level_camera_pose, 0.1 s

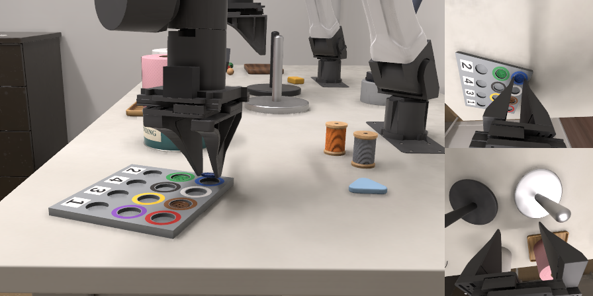R 80 78 1046, 2 100 -1, 1 -2 -100, 75. L -14 168 521, -2 100 -6, 95 0 -30, 19. Camera 193, 0 27 96, 100 -1 0
R520520512502600499501498400075 L497542380498600494595500470019

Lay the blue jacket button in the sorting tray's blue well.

L496543379498600494595500470018
